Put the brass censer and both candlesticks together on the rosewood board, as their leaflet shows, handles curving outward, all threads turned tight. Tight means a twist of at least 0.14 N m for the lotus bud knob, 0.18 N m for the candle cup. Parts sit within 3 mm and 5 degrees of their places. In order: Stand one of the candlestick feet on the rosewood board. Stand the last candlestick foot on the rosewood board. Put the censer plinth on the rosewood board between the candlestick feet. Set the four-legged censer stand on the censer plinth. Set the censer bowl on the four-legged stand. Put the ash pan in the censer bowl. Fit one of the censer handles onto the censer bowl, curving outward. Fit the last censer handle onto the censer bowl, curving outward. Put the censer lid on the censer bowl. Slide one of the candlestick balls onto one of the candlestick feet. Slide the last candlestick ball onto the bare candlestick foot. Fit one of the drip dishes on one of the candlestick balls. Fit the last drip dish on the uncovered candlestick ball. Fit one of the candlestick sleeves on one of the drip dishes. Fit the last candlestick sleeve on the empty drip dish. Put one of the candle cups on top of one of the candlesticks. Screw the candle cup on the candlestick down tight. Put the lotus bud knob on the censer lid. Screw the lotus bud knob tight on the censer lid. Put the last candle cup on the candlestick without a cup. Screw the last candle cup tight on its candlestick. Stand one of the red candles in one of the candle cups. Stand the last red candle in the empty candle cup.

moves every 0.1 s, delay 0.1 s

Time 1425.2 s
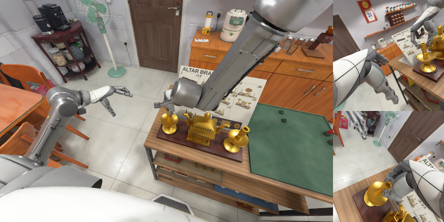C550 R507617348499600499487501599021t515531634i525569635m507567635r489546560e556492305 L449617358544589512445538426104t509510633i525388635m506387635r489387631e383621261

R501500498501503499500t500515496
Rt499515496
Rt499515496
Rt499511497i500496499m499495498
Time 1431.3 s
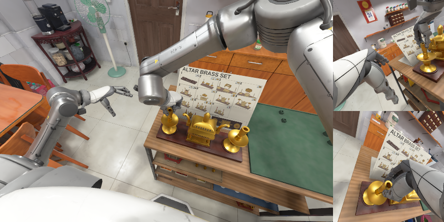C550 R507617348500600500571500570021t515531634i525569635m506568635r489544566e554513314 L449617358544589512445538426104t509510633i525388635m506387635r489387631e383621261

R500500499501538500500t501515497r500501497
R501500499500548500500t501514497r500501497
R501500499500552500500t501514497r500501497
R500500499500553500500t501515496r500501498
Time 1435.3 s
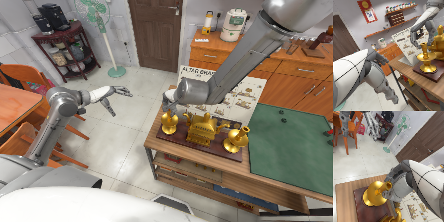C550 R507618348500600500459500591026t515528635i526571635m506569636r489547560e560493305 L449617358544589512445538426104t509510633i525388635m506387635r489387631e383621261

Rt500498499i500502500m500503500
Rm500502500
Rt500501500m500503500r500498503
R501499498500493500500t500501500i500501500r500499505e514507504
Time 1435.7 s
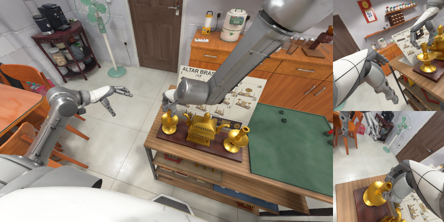C550 R507618348500600500459500591030t515526634i526573635m506572636r489547560e560493305 L449617358544589512445537426104t509510633i525388635m506387635r489387631e383621261

R500499498500481500500r500499506e540518508
R501499499500467500500r500499506
R501499500499454501500r500499505
R502499500500452501500r500498504
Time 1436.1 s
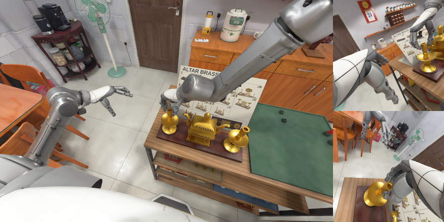C550 R506618348501600500430500571031t515527634i526574635m506575636r489545568e574499307 L449617358544589512445538426104t509510633i525388635m506387635r489387631e383621261

R504499500500459501500
R502499500500473500500
R501499499499488500500
R500499498499497501500
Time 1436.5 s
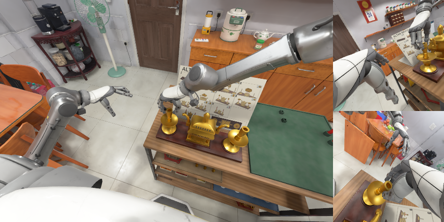C550 R506618348501600501404501528031t515527634i526574635m506575636r489543571e591516309 L448617358544589512445537426104t509510633i525388635m506387635r489387631e382621260

hold
hold
hold
hold
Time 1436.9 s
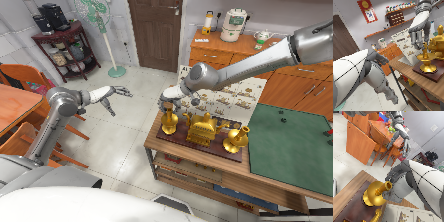C550 R507618348500600500404500527031t515527634i526574635m506575636r489543571e593517309 L448617358544589512445538426104t509510633i525388635m506387635r489387631e383621261

R501498500t500502500i500498500m500496499
R503497501t501504500i500496500m500495499
Rm500495500
Rt500503500i500496500m500496500
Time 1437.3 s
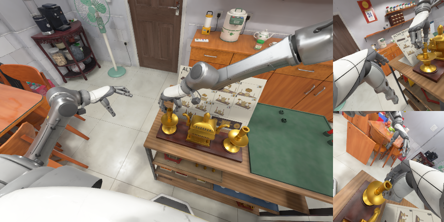C550 R507617349500600500404500527025t515529634i526571635m506571635r489543571e594517309 L448617358544589512445538426104t509510633i525388635m506387635r489387631e383621261

R501499499t500503500i500501500m500496500
Rm500495500
Rt500498500
R501501499t500505499i499496499m500498499
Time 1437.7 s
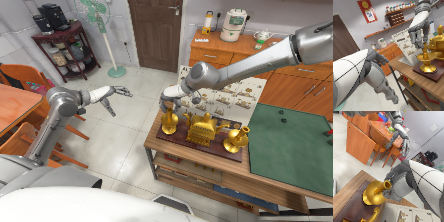C550 R507617349500600500404500527023t515531634i526572635m506567636r489543571e594517309 L448617358544589512445538426104t509510633i525388635m506387635r489387631e383621261

R500502498t501516496i499490498m500494497r500501498
R501502498500503500500t502520494i499489497m500492496r500500497
R501502498500519500500t502520493m500492496r500500497
R501501497500537500500t502522493i498489497m500491496r500500497
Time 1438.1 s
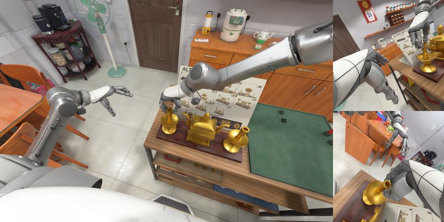C550 R507618349500600500405500532019t516533634i526570635m507565634r489544569e593517309 L448617358544589512445537426104t509510633i525388635m506387635r489387631e383621261

R501501496500546499500t502524491i498488496m499490495r500500497
R501501497500545499500t502526491i498487496r500500497
R502501498501529499500t502526491r500501497
Rt502526491m500491496r500501497
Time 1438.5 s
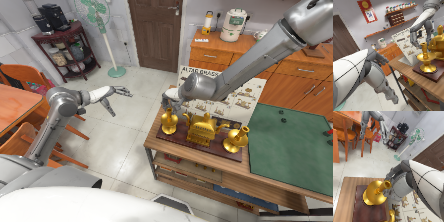C550 R508618349499600499440501580018t516533634i526569635m506564634r489544565e577501308 L448617358544589512445538426104t509510633i525388635m506387635r489387631e383621261

Rt502525491r500501497
Rt502525491
Rt502525491i497486496m500492497r500501498
Rt502525491
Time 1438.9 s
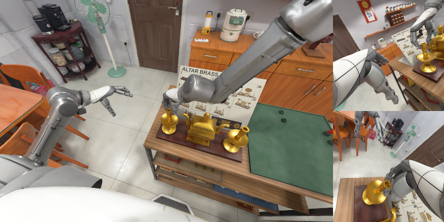C550 R508618349500600500443500583017t516534633i527570635m506564633r489545562e573498307 L448617358544589512444537426104t509510633i525388635m506387635r489387631e383621261

Rt502525491r500502499
R500501498500507500500t502525491e496501501
R500501498500518500500t502525491e488500501
R500501498500519500500t502525491
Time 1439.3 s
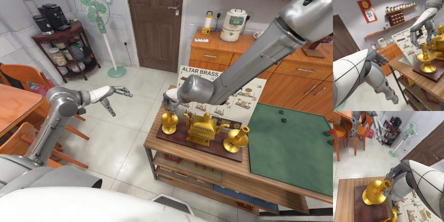C550 R508618349499600500454500589017t516533634i527570635m506564634r489547560e571498307 L448617358544589512445537426104t509510633i525388635m506387635r489387631e383621261

R500501498500511499500t502525490
R500501498t502525491i497485495m500494498
Rt502525491
Rt502524491
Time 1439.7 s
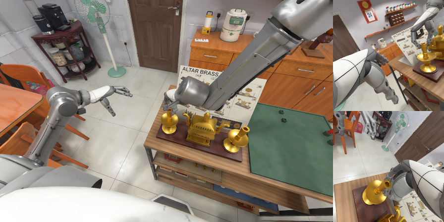C550 R508618349500600500462500593016t516534633i527570635m506563634r489547560e568497307 L449617358544589512445538426104t509510633i525388635m506387635r489387631e383621261

Rt502525491e503505503
Rt502525491
R499502499501511500500t501525491i496484495e498507504
R499502498501529501500t501525491e490510505
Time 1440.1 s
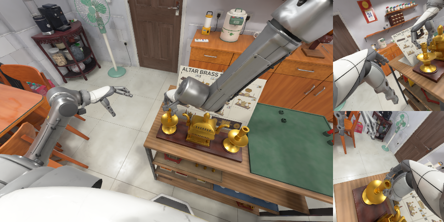C550 R508618349500600500464500593016t516534633i527570635m506562634r489547560e569498307 L448617358544589512445537426104t509510633i525388635m506387635r489387631e383621261

R501502497500532500500t501525491m501495498e488510506
R501502497500519499500t501525491
R501502498500506499500t501525491
Rt501525491m500495498
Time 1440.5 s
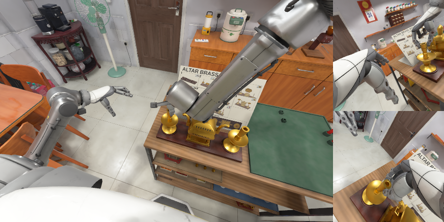C550 R509618348500600500496500600016t516534633i526570635m507563634r489547560e567500309 L449617358544589512445538426104t509510633i525388635m506387635r489387631e383621261

Rt501525491
Rt501524491
R500502499t501524491i497483494
R500502499500504500500t501524491m500496498e500507503
R500502499500520500500t501524491e492511505
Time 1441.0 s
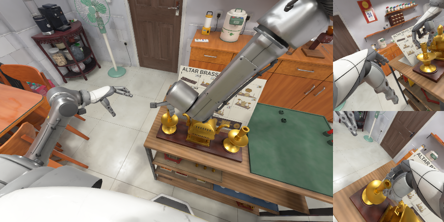C550 R509618348500600500496500600016t516534633i526570635m506563634r489547560e566500309 L449617358544589512445538426104t509510633i525388635m506387635r489387631e383621261

R500502498500534500500t501525490e482514507
R500502497500527499500t501525491
Rt501525491
Rt501524491
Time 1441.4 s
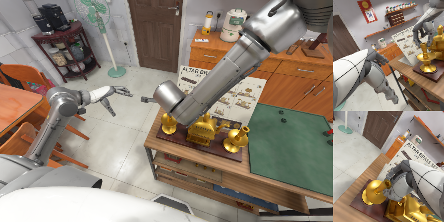C550 R509618348500600500530500595016t516534633i527570635m506563634r489547560e563503310 L449617358544589512445538426104t509510633i525388635m506387635r489387631e383621261

R501502499500501500500t501524491m500496499
Rt501524491
R500502499500507500500t501524491e500510504
R500502499500518500500t501524491e501520508
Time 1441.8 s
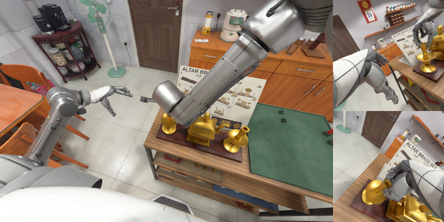C550 R508618348500600500533500594016t516534633i527570635m506563634r489547560e562505311 L449617358544589512445538426104t509510633i525388635m506387635r489387631e383621261

R500502499500520500500t501524491e501523509
Rt501524491
R501502499500504500500t501525491
Rt501525491m500497499
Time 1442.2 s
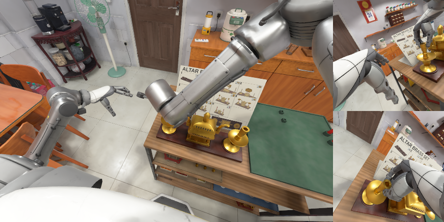C550 R508618347500600500549500587016t516534633i527570635m506563634r489547560e563510313 L449617358544589512445538426104t509510633i525388635m506387635r489387631e383621261

R501502499t501525491
Rt500513496i498491497m500498499
Rt500499500i500499500m500499500
Ri500501500m500501500
hold
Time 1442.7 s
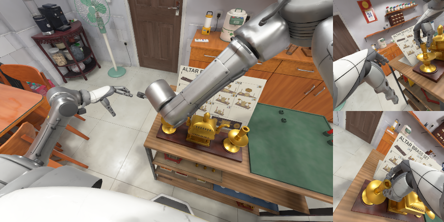C550 R508618347500600500549500587019t516532634i527571635m506563634r489547560e563510313 L449617358544589512445538426104t509510633i525388635m506387635r489387631e383621261

Rt500501500i500501500m500502500
Rt500500499i500501500m500502500
Rt499496500i500505500m500506500
Rt499492500i499508500m500514501r500498505
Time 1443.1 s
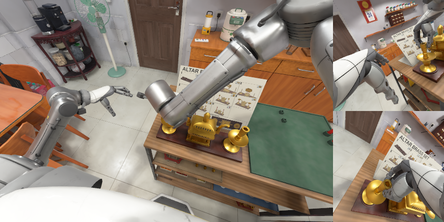C550 R508618347500600500550500587022t515531633i527573635m506565634r489547560e563510313 L449617358544589512445538426104t509510633i525388635m506387635r489387631e383621261

Ri499505500m500514501
Rt499497501i499501500m500507501r500499506
R501496498i499498500r500499506
R501490498i500498500m500498500r500499505
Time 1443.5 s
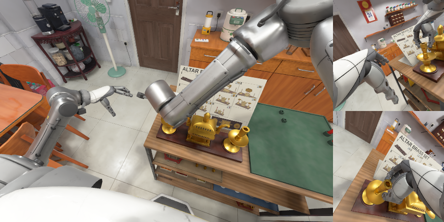C550 R508618347500600500550500587038t514524634i526578635m506578635r489545566e562510313 L449617358544589512445537426104t509510633i525388635m506387635r489387631e383621261

R500483499r500499504
R500478499i500499500
R501478499
R501483499
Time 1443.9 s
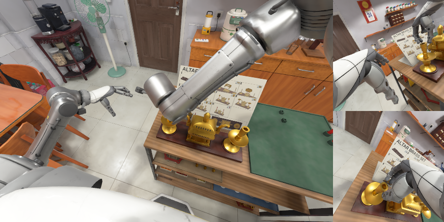C550 R508611347500600500550500587036t514525634i526577635m506577635r489544571e564506311 L449617358544589512445538426104t509510633i525388635m506387635r489387631e383621261

R501489499e498491496
R501494499e498495498
hold
R500498499
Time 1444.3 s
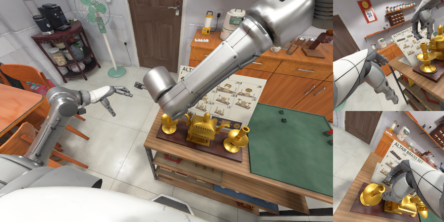C550 R508607347500600500550500587036t514525634i526576635m506576635r489544571e564502309 L449617358544589512445538426104t509510633i525388635m506387635r489387631e383621261

hold
hold
R501499498
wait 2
R502488499t500502500i500498500m500499500
R506477498t500505499
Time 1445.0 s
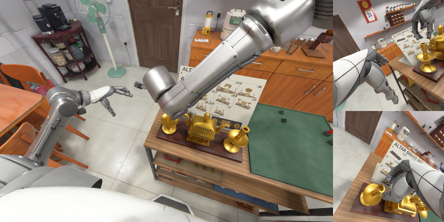C550 R508607347500600500550500587036t514525634i526576635m506576635r489544571e564502309 L449617358544589512445537426104t509510633i525388635m506387635r489387631e383621261

R520472496500501500500t501510498i500496499m500496499r500500498
R535473495500503500500t500502500i500499500m501500500r500499500e530479485
R547483494500503500500t500497500m501500500e537485485
R553494493499503500500t499495501m500501501r500500501e541492486
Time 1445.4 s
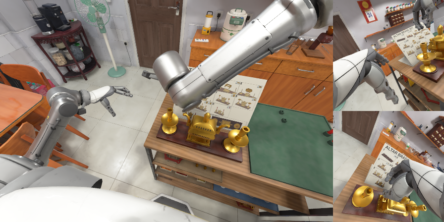C550 R519596346500600501552500585027t515531634i526574635m507574635r489543571e573494304 L449617358544589512445538426104t509510633i525388635m506387635r489387631e383621261

R556500494499504500500i500501500e544497486
R556500494500504500500e544499484
R556500493500504499500e544500482
R556499492500504499500e543501479
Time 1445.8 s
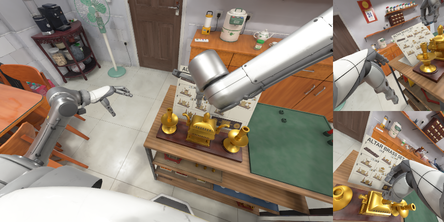C550 R542596344499600500556500583032t515527634i526575635m507575636r489543571e592491297 L448617358544589512445538426104t509510633i525388635m506387635r489387631e383621261

R556500492500504500500e543502476
R556500493500504500500
R556500494500504500500
R556499493500504499500e538505470
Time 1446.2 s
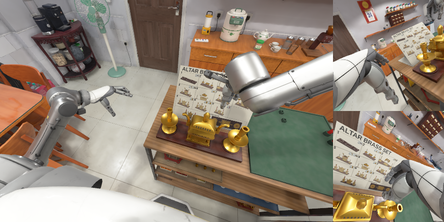C550 R565596341499600500561500579032t515527634i526575635m507575636r489544571e611492287 L448617358544589512445538426104t509510633i525388635m506387635r489387631e383621261

R556500493500504499500e540511468
R556499493500504500500e542518465
R556500493500504500500e539518463
R556500493500504500500e536521462
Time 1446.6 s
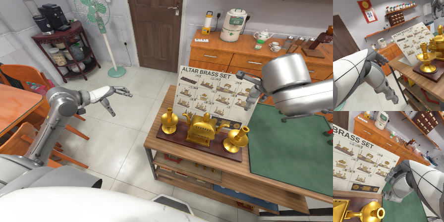C550 R589596339499600500565500576032t515527634i526575635m507575636r489544571e629497272 L448617358544589512445538426104t509510633i525388635m506387635r489387631e383621261

R556500494500504500500
R556499494500504499500
R555499493500504499500e522518465
R555499493501504500500
